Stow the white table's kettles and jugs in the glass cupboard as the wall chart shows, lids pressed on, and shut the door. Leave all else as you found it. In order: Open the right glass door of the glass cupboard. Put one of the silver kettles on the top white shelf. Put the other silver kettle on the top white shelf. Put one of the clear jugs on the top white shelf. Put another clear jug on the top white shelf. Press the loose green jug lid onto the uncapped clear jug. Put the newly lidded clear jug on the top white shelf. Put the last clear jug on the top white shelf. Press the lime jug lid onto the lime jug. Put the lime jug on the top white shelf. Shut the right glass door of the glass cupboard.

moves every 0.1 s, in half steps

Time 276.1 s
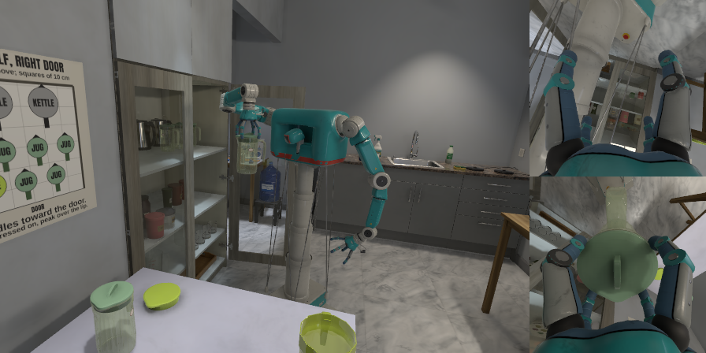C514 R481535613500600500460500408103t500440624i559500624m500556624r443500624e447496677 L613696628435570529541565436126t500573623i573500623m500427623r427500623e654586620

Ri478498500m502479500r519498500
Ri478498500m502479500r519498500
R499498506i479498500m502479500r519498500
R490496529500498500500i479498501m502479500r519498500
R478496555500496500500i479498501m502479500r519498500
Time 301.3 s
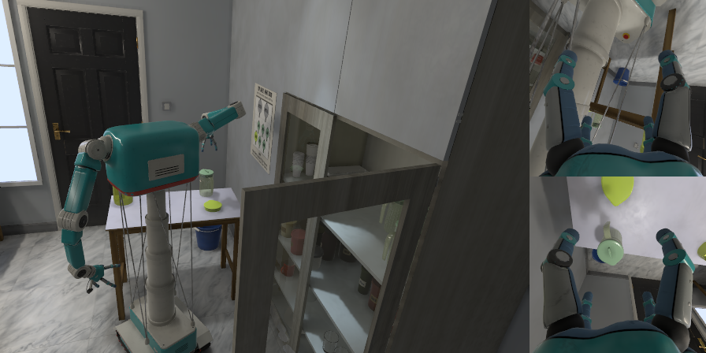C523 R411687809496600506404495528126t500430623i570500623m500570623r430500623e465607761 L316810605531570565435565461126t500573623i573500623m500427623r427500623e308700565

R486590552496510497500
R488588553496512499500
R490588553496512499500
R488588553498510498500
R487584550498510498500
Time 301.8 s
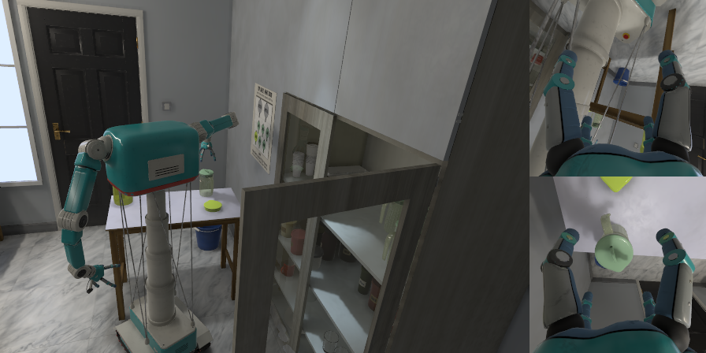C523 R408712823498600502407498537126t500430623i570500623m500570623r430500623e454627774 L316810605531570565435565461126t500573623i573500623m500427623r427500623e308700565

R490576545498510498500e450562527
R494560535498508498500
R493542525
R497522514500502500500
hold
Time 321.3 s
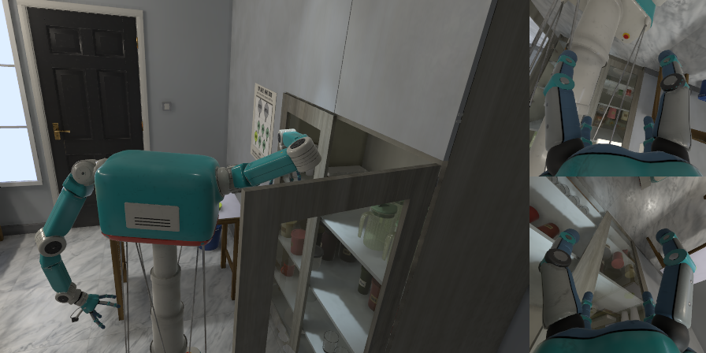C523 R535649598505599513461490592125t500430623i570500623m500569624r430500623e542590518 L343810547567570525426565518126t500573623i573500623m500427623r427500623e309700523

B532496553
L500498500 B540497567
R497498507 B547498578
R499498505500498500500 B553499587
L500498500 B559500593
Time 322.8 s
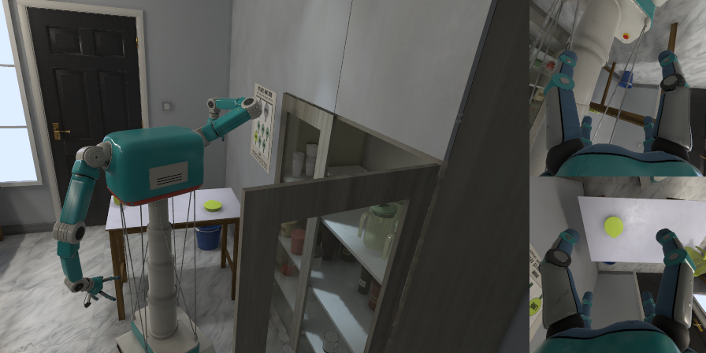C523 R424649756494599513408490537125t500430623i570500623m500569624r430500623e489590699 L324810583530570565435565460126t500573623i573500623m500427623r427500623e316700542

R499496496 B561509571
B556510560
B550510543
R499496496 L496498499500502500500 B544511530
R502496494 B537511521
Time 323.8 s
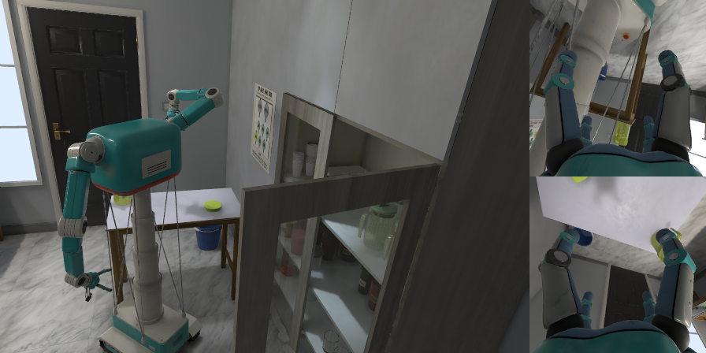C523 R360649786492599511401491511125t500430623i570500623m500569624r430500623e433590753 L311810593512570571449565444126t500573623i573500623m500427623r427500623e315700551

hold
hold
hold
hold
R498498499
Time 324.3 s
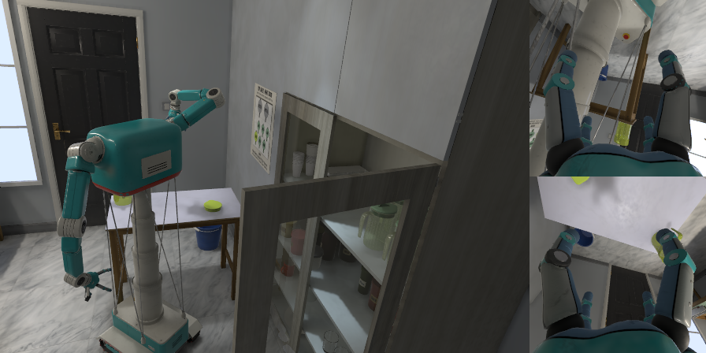C523 R361649786492599511401490511125t500430623i570500623m500569624r430500623e434590752 L311810593512570571448565445126t500573623i573500623m500427623r427500623e314700551

hold
hold
hold
B500500498
B500500488
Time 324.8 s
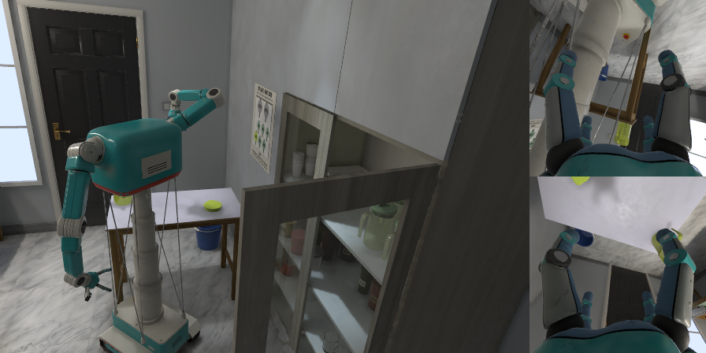C523 R362649785492599511401490512125t500430623i570500623m500569624r430500623e434590752 L311810593512570571448565445126t500573623i573500623m500427623r427500623e314700551

B500500471
R505498498 B501500456
L499498502 B501499448
B501499450
B500500463
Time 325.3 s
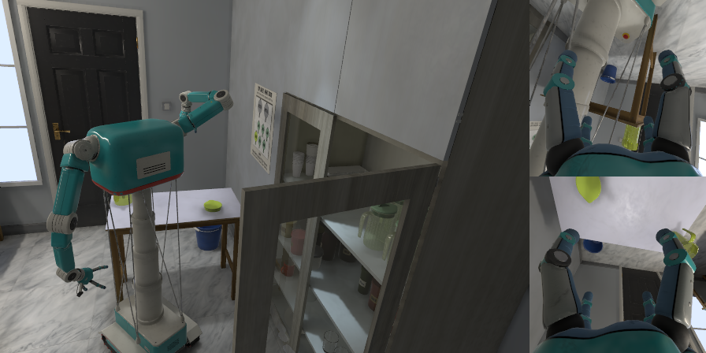C523 R382649782493599512404490526125t500430623i570500623m500569624r430500623e447590739 L303810600523570568440565453126t500573623i573500623m500427623r427500623e300700557

B501499481
L501498498
R494498505
hold
hold
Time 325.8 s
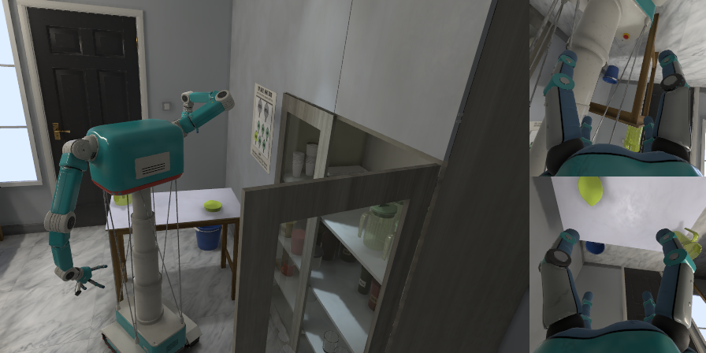C523 R384649782494599512405490528125t500430623i570500623m500569624r430500623e449590737 L301810601524570567439565454126t500573623i573500623m500427623r427500623e297700559

hold
L502498499
hold
R500498500
hold
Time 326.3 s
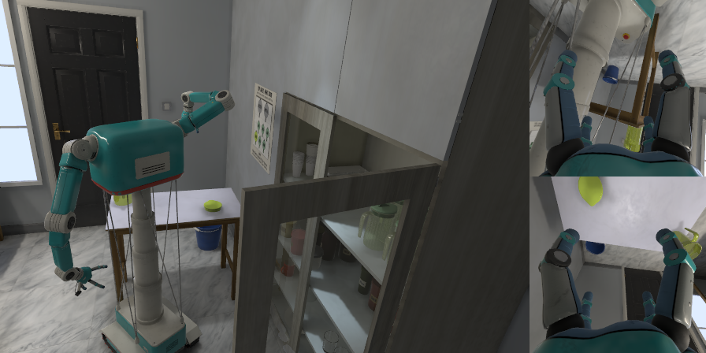C523 R384649782494599512405490528125t500430623i570500623m500569624r430500623e449590737 L302810600524570568439565454126t500573623i573500623m500427623r427500623e297700559

R503502503t500498500i502500500m500502499r498500500 B500500500
R511516520
R520534539498502499500t500496500i504500500m500505499r496500499
R527548556498504499500t500496499i503500499m500504499r497500499
R535560566498504499500i503500499m500504499r497500499
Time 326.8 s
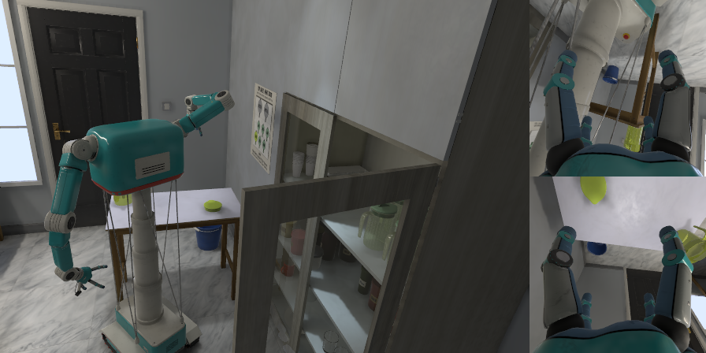C523 R389657791494599511405491530126t500426622i574500622m500574622r427500623e449590739 L302810600524570568439565454126t500573623i573500623m500427623r427500623e297700559

R539568568496504499500t500496498i504500498m500504498r495500498
R542572562497504497500
R544578550499504498500t500494497i506500497m500506497r494500497
R545586532498506499500r496500497
R545590511496506499500t500497498m500503498
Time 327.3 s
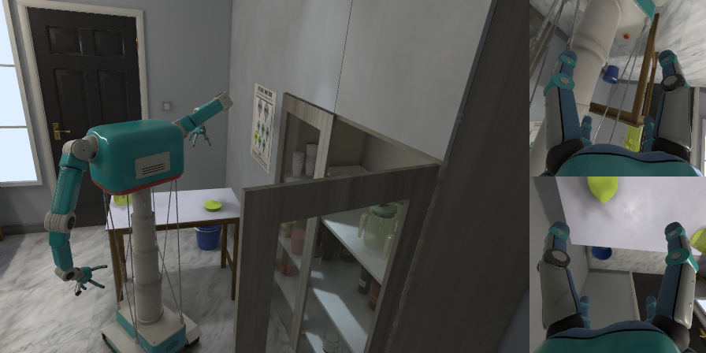C523 R399677803495600509406493534126t500420619i579500620m500579620r421500620e445593749 L302810600524570568439565454126t500573623i573500623m500427623r427500623e297700559

R544592492496506499500
R540592476499506498500
R537590465499506498500
R538590461496506499500
R539590459496506499500
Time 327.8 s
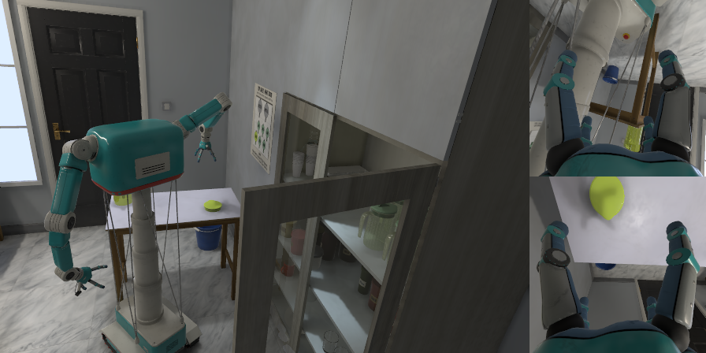C523 R411705796498600505408496540126t500419618i580500619m500580619r420500618e443596755 L302810600524570568439565454126t500573623i573500623m500427623r427500623e297700559

R538590461496506499500
R536588461496506499500
R538588461496506499500
R538590461496506499500
R538590463497506497500
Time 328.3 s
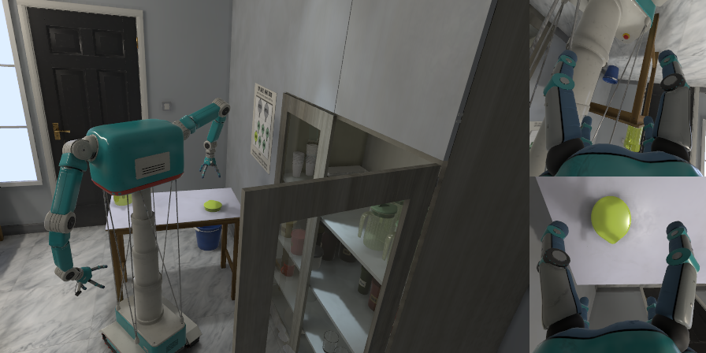C523 R421730785499600502411498545126t500419618i581500619m500580619r420500618e439606765 L302810600524570568439565454126t500573623i573500623m500427623r427500623e297700559

R535592466497504497500
R529594473498504499500
R523598480498504499500
R514596489
R505590497
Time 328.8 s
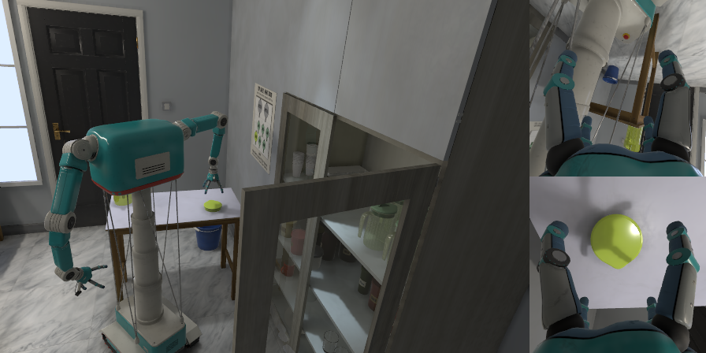C523 R427756779500600500412500547126t500419618i581500619m500580619r420500618e435627774 L302810600524570568439565454126t500573623i573500623m500427623r427500623e297700559

R500570500
R500548500
R499524502
hold
hold
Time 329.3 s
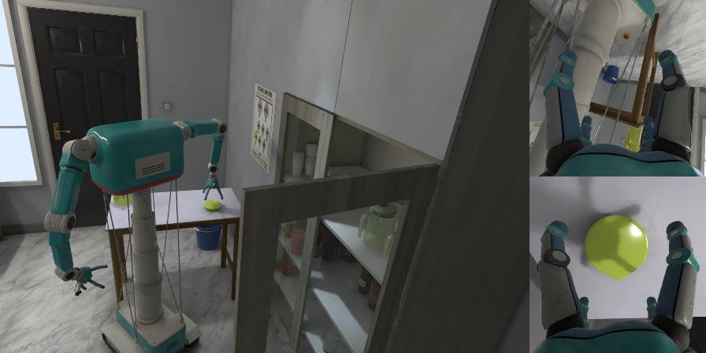C523 R427766779500600500412500547126t500419618i581500619m500580619r420500618e434639775 L302810600524570568439565454126t500573623i573500623m500427623r427500623e297700559

R500496500
hold
R502502501
R502522501500498500500
R502542501500494500500
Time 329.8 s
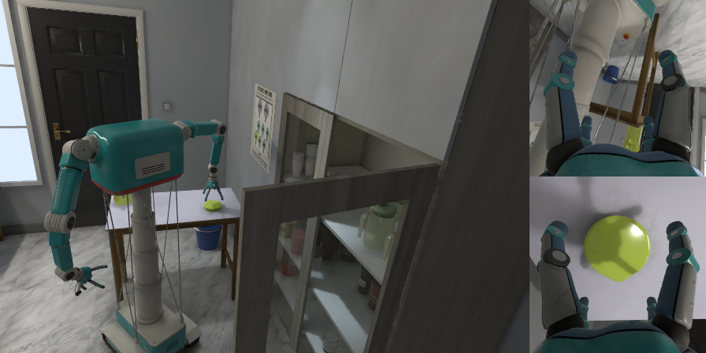C523 R427769779500600500411500546126t500419618i581500619m500580619r420500618e434641775 L302810600524570568439565454126t500573623i573500623m500427623r427500623e297700559

R500552500500494500500
R502552501500494500500
R502544501
R502534501t500506504i492500504m500495503r504500503
R500530500t500513505i485500504m500488505r511500505
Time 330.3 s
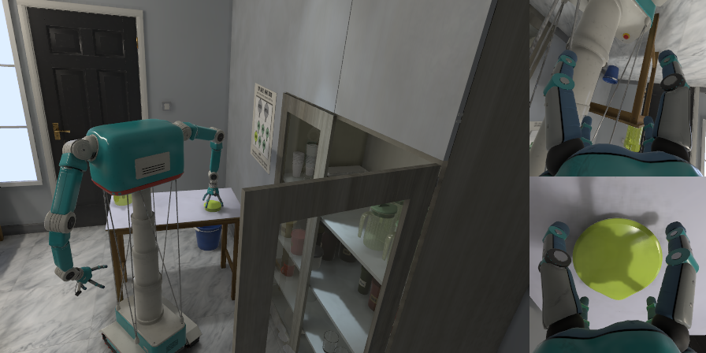C523 R428781779500600500410500543126t500422620i578500621m500579620r421500619e431654774 L302810600524570568439565454126t500573623i573500623m500427623r427500623e297700559

R500526500m500488504
R500514500t500509502i490500502m500489503r512500503
Rt500503500i500500501m500488500r506500501
Rt500498500i489500503m500490503r511500504
Rt500508503i472500504m500476505r526500506
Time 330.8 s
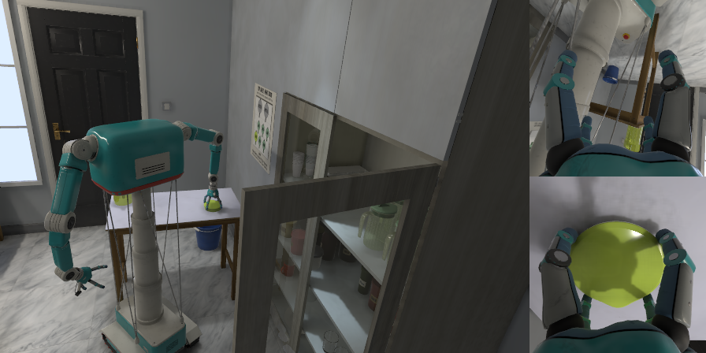C523 R427784779500600500410500543126t500428622i568500623m500569622r429500622e429657774 L302810600524570568439565454126t500573623i573500623m500427623r427500623e297700559

Rt500520505i458500501m500463504r541500504
Rt500523505i458500501m500461503r542499504
Ri459499500r542499503
Ri459499500r542499503
Ri459499500r541499503
Ri459498500r541498503
Ri459498500r541498503
Ri459498500r541498503
R500494500i459498500r541498503
R500472500i459498500r541497503
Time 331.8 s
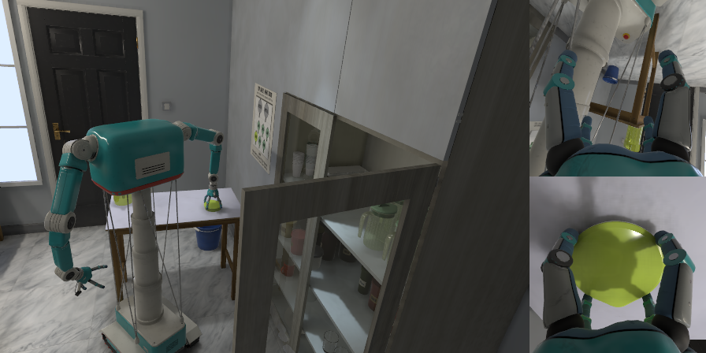C523 R427783779500600500410500543124t500430623i567500623m500567623r430500623e430657774 L302810600524570568439565454126t500573623i573500623m500427623r427500623e297700559

R498444499i459497500r541497503
R488418499i459497500r541497503
R471410498i459497500r541497503
R440424499i459497500m501462502r541496503
R415444498500498500500i459496500m501462502r541496503e478456519
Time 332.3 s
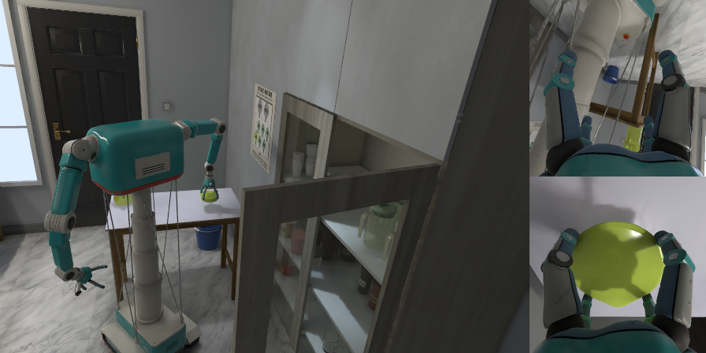C523 R421765779500600500410500543124t500430623i567500623m500567623r430500623e433639776 L302810600524570568439565454126t500573623i573500623m500427623r427500623e297700559

R401456498i459496500m501462502r541496503e472474519
R398460499i459496500m501462502r541496503e475486516
R399462498498498499500i459496500m501462502r541495503
R399464498i459495500m501462502r541495503
R398462499499498502500i459495500m501462502r541495503
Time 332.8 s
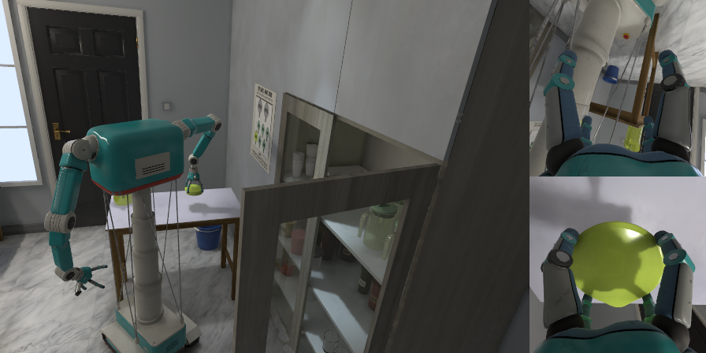C523 R392754779500600500409500542124t500430623i567500623m500567623r430500623e426635780 L302810600524570568439565454126t500573623i573500623m500427623r427500623e297700559

R398462499i459495500m501462502r541495503
R398462499500498500500i459495500m501463502r541495503
R398462499i459495500m501463502r541494503
R398462499500498500500t500522504i459494500m501463502r541494503
R398464499i459494500m501463502r541494503
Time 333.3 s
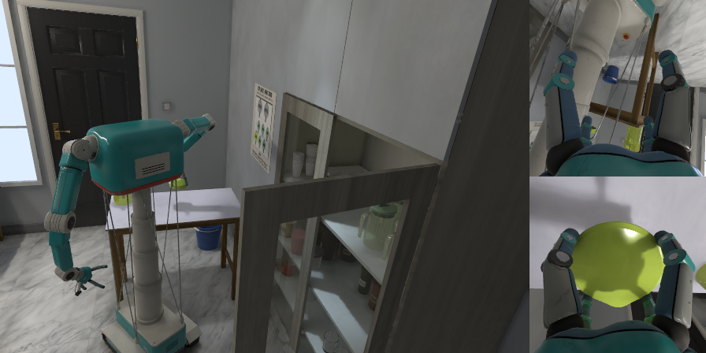C523 R364744779500600500408500540124t500430623i567500623m500567623r430500623e416637785 L302810600524570568439565454126t500573623i573500623m500427623r427500623e297700559

R398464499500498500500i459494500m501463503r541494503
R400462500i459494500m501463503r541494503e437504517
R400462500500498500500i459494500m501464503r541494503
R398462499t500522504i459494500m501464503r541494503
R399462498t500523504i459494500m501464503r541494503
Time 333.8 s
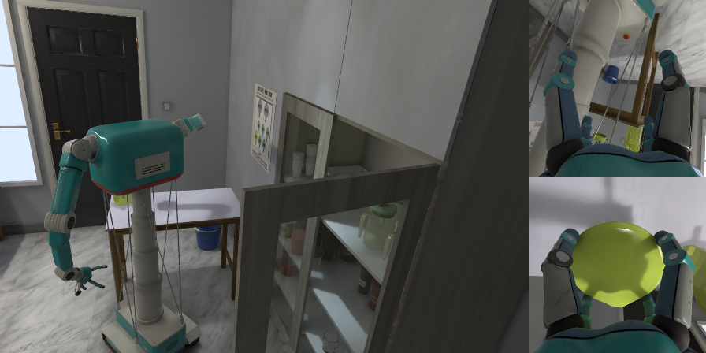C523 R337734779501600500408501539124t500430623i567500623m500567624r430500623e398639789 L302810600524570568439565454126t500573623i573500623m500427623r427500623e297700559

R398462499501498502500i458494500m501464503r541493503
R400462500i458494500m501464503r541493503
R398462499500498500500i458493500m501464503r541493503
R398462499500498500500i458493500m501464503r541493503
R398462499i458493500m501465503r541493503e418496489
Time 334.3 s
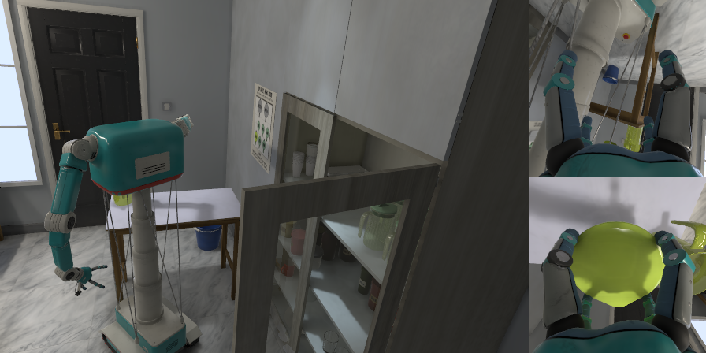C523 R309724779500600500407500537124t500430623i567500623m500567624r430500623e378641789 L302810600524570568439565454126t500573623i573500623m500427623r427500623e297700559

R401460498502498501500i458493500m501465503r541493503
R399460498i458493500m501465503r541493503
R398462499500498500500i458493500m501465503r541493503
R400462500t500524504i458493500m501465503r541493503
R404464499i458493500m501465503r541493503
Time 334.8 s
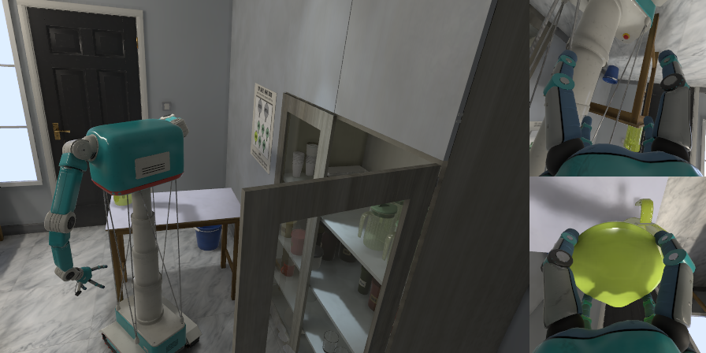C523 R282715778500600500407500536124t500430623i567500623m500567624r430500623e355640782 L302810600524570568439565454126t500573623i573500623m500427623r427500623e297700559

R415466500i458493500m501466503r541492503
R432472499502498501500i458493500m501466503r541492503
R452478499i458492500m501466503r541492503
R477488500i458492500m501466503r541492503
R494496500499500502500i458492500m501466503r541492503
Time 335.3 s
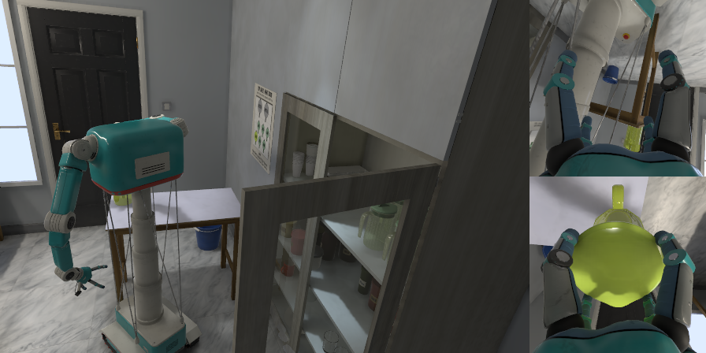C523 R269710778500600500406500535124t500430623i567500623m500567624r430500623e340640773 L302810600524570568439565454126t500573623i573500623m500427623r427500623e297700559

Ri458492500m501466503r541492503
Ri458492500m501467503r541492503
R502502501502500501500t500525504i458492500m501467503r541492503
R503522497510500503500i458492500m501467503r541492503
R504544493517500507500i458492500m501467503r541492503e503510503
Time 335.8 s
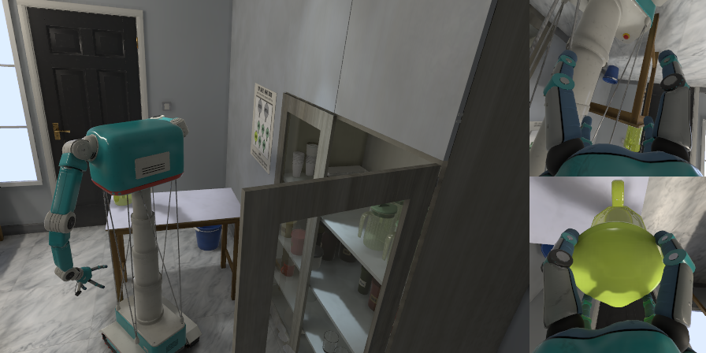C523 R269712778499600503406498535124t500430623i567500623m500568624r430500623e340641774 L302810600524570568439565454126t500573623i573500623m500427623r427500623e297700559

R506560487522500511500i458492500m501467503r541492503
R504562487523500513500i458492500m501467503r541491503
R503556488520500510500i458492500m501468503r541491503
R502544492515500506500i458491500m501468503r541491503
R501534496i458491500m501468503r541491503
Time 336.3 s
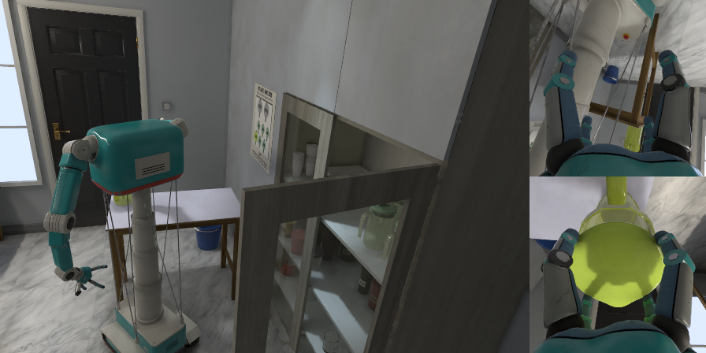C523 R269728776490597522407484533124t500430623i567500623m500568624r430500623e341646773 L302810600524570567439565454126t500573623i573500623m500427623r427500623e297700558

R504526493i458491500m501468503r541491503
R508514486i458491500m501468503r541491503
R510504480498500499500i458491500m501468504r541491503
R505502489492500498500i457491500m501469504r541491503
R502504501487500494500t500526504i457491500m501469504r541491503
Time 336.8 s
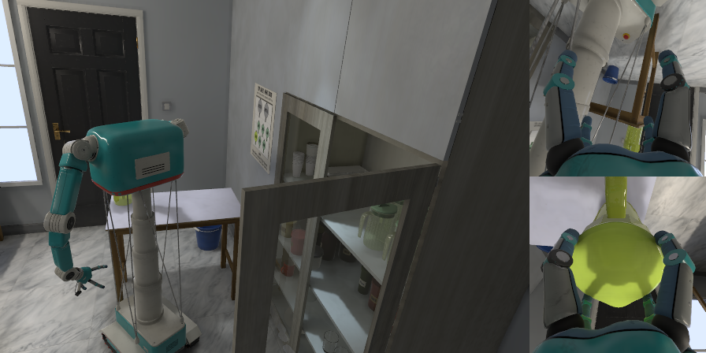C523 R270732773492598518407486533124t500430623i567500623m500568624r430500623e341649773 L302810600524570568439565454126t500573623i573500623m500427623r427500623e297700558

R498506506484502491500i457491500m501469504r541491503
R498508506484500491500i457491500m501469504r541491503
R496508505483500493500t500525504i457491500m501469504r541491503
R498506508483500493500i457491500m501469504r541490503
R498508508487500494500i458491500m501469504r541490503
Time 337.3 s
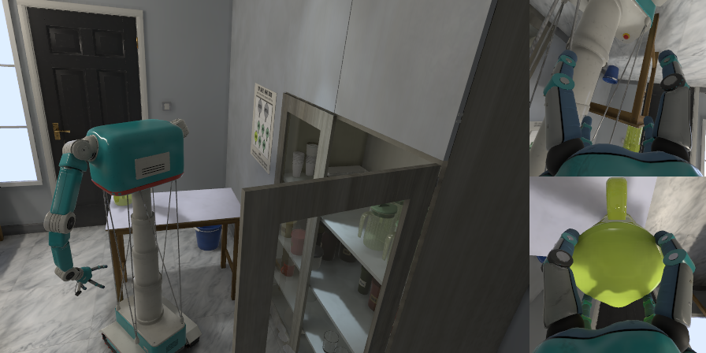C523 R270734775499600503406498535124t500431623i567500623m500568624r430500623e338653769 L302810600524570568439565454126t500573623i573500623m500427623r427500623e297700558

R495512509491500495500t500517503i469495502m501478503r529495504
Rt500505502i491498502m500494502r508498503
Rt500499500i501500500m500501500r499500500
Rt500498500i502500500m500502500r498500500
Rt500497500i503500501m500503500r497500500
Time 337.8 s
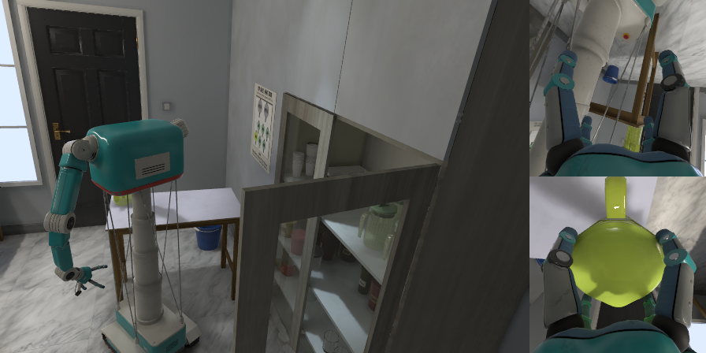C523 R269736776501600500406500535126t500428623i569500623m500571623r427500622e336655766 L302810600524570568439565454126t500573623i573500623m500427623r427500623e297700558

Rt500497499i504500500m500504499r497500499
Rt500495497i508500497m500506497r495500497
Ri506500497r497500498
R502498501m500504498
hold
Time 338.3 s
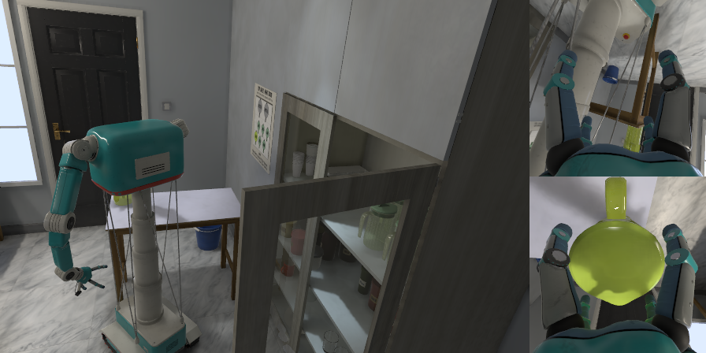C523 R269736776500600500406500535126t500423620i577500621m500576621r423500621e336655766 L302810600524570568439565454126t500573623i573500623m500427623r427500623e297700558

hold
hold
R501494498
R501478498
R500462500
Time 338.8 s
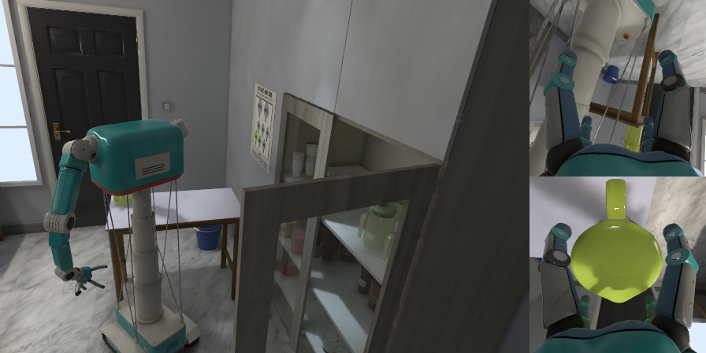C523 R269735776501600500406500535126t500422620i577500620m500578620r423500620e337654767 L302810600524570568439565454126t500573623i573500623m500427623r427500623e297700558

R502458501
R502464499e507474512
R501478498
hold
hold
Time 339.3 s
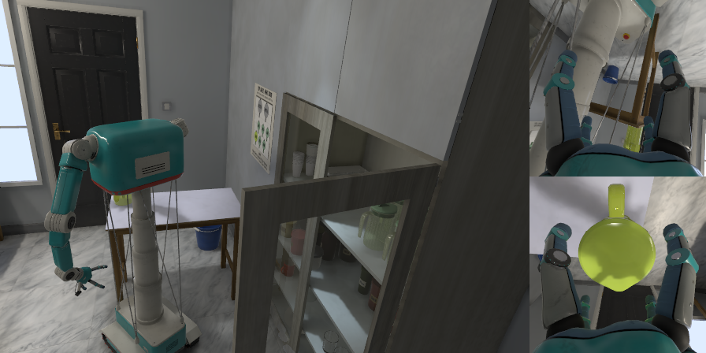C523 R269728776500600500406500535126t500422620i577500620m500578620r423500620e338649769 L302810600524570568439565454126t500573623i573500623m500427623r427500623e297700559

Rt500506504i496500503m500495503r505500503
Rt500513504i489500503m500488503r512500503
Ri488500502m500488502
Rt500509501i488500501m500489501r511500501
Ri489500500m500489500r511500500
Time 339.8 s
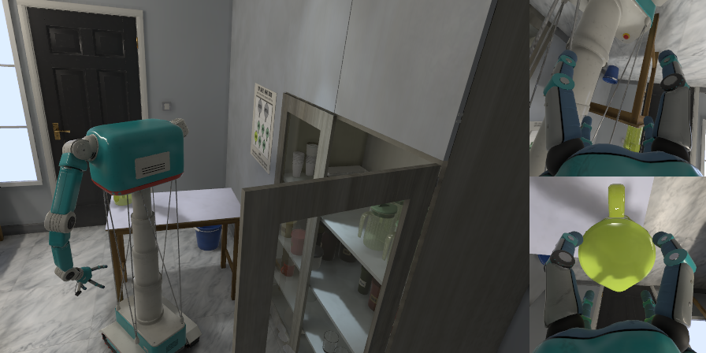C523 R269728776501600500406500535117t500435624i565500623m500565623r435500624e338650769 L302810600524570568439565454126t500573623i573500623m500427623r427500623e297700559

Rt500501499i495500500m500495500r505500500
Rt500506500i495500500m500495500r504500500
Rt500504500i499500500m500499500r501500500
Rt500505502i487500501m500487501r513500501
Rt500500499i498500500m500498500r503500500
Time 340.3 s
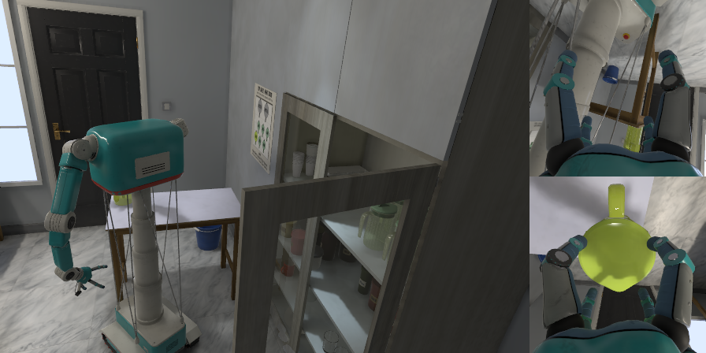C523 R269728776501600500406500535104t500440624i557500623m500557623r443500624e338650769 L302810600524570568439565454126t500573623i573500623m500427623r427500623e297700559

Rt500503499
Rt500507500i492500500m500492500r508500500
Rt500516500i477500498m500477498r522500498
Rt500500499i502500500m500502500r497500500
Rt500496499r490500499
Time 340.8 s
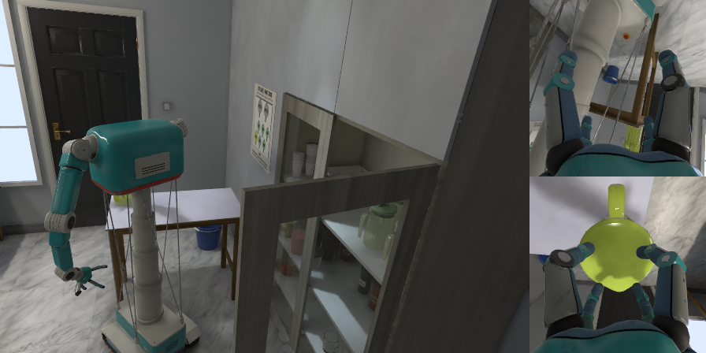C523 R269728776501600500406500535077t500452624i542500623m500542623r458500624e338650769 L302810600524570568439565454126t500573623i573500623m500427623r427500623e297700559

Ri515500500m500515500
Rr493500499
hold
R500504500t500499500
R500510500
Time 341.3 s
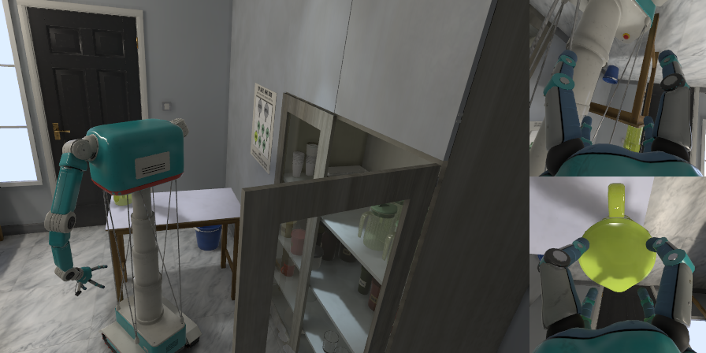C523 R269728776500600500406500535099t500444623i556500623m500556623r444500623e338650769 L302810600524570568439565454126t500573623i573500623m500427623r427500623e297700559

R502512499
R502512499
R500512500
R500512500
R500510500
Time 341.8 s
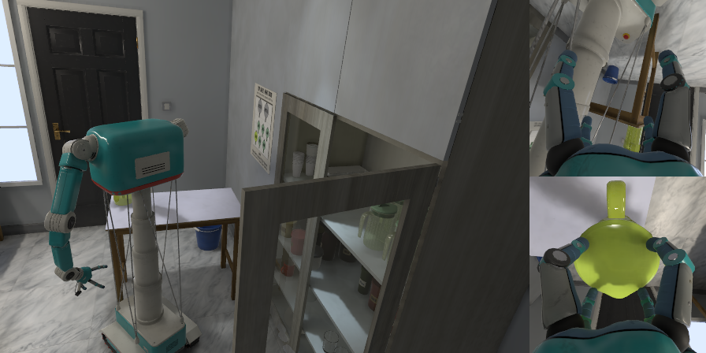C523 R269733776501600500406500535100t500443623i556500623m500556623r444500623e337652768 L302810600524570568439565454126t500573623i573500623m500427623r427500623e297700559

R502510501
R501512498
R501512498
R502518499500500500500
R502524499
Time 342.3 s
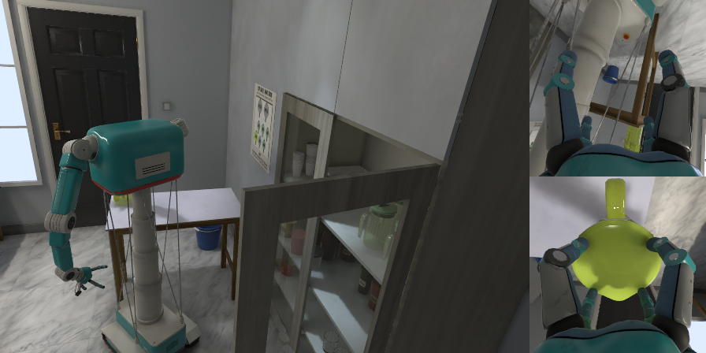C523 R269734776499600500406499535100t500443623i556500623m500556623r443500623e336654767 L302810600524570568439565454126t500573623i573500623m500427623r427500623e297700559

R502528499
R502530499m500501500
R502534499
Ri501500501
Rm500501500
Rr500500501
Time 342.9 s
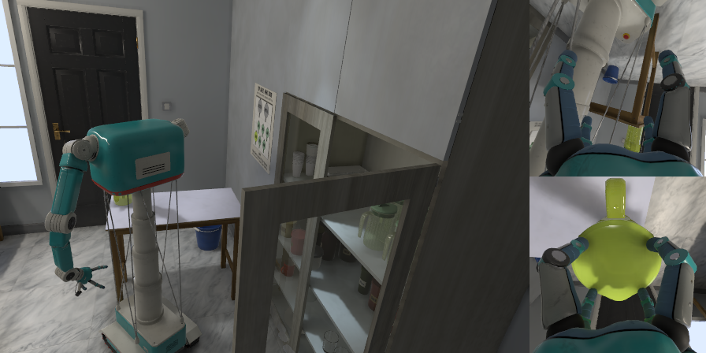C523 R269734776499600500406499535100t500443623i556500623m500556623r443500623e336654766 L302810600524570568439565454126t500573623i573500623m500427623r427500623e297700559

hold
hold
R502524499
R502512499
R502498499
R502486499i502500501r500500501
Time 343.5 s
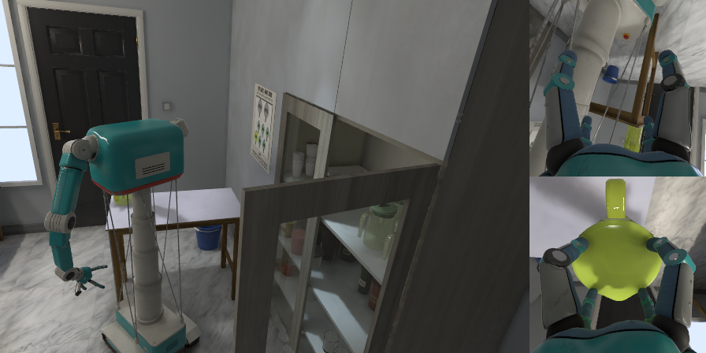C523 R269734776500600500406500535100t500443623i556500623m500557623r443500623e337654767 L302810600524570568439565454126t500573623i573500623m500427623r427500623e297700559

R502480499
R501478498t500496500i504500500m500504500r496500500
R502486499t500487500i512500500m500512500r487500500
Rt500480497i519500496m500520497r480500496
Rt500482495i520500494m500521494r479500494
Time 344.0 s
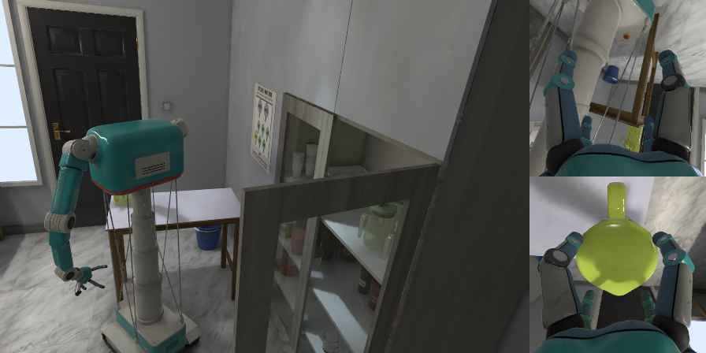C523 R269731776500600500406500535123t500431623i568500623m500568623r432500623e338652769 L302810600524570568439565454126t500573623i573500623m500427623r427500623e297700559

R500498500t500487495m500514495
Rt500492496
Rt500496498
hold
hold
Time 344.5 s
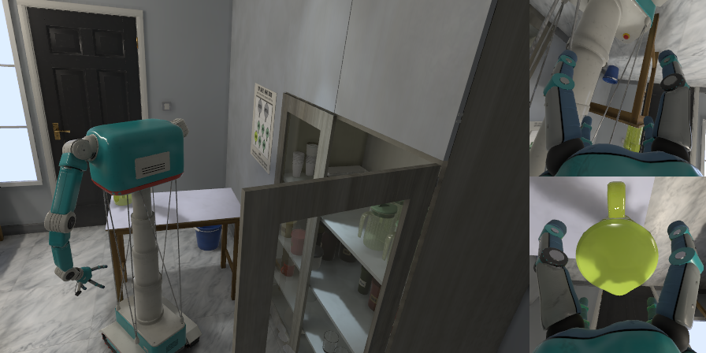C523 R269731776500600500406500535126t500418617i581500618m500581618r418500618e338652768 L302810600524570568439565454126t500573623i573500623m500427623r427500623e297700559

hold
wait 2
R502512501
R501526502
R502530501
R500526500t500505503i496500502m500495503r506500503
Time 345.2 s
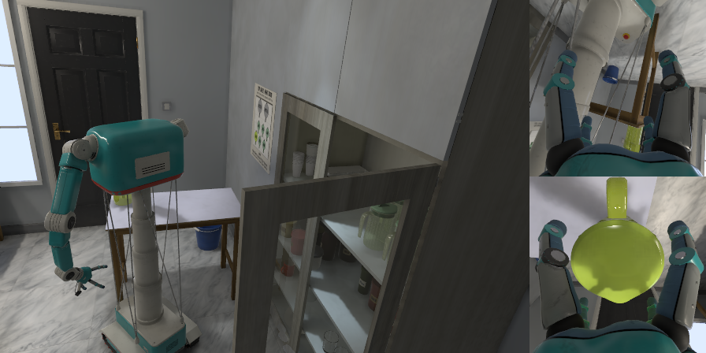C523 R269736776500600500406500535126t500418617i581500618m500581618r418500618e337655766 L302810600524570568439565454126t500573623i573500623m500427623r427500623e297700559

R500524500t500512506i488500505m500487505r513500505
R502522501t500512506r513500505
R502514499t500509504i491500504m500489503r510500503
Rt500506501i490500502m500489501r511500501
Rt500499499i488500503m500490503r511500503
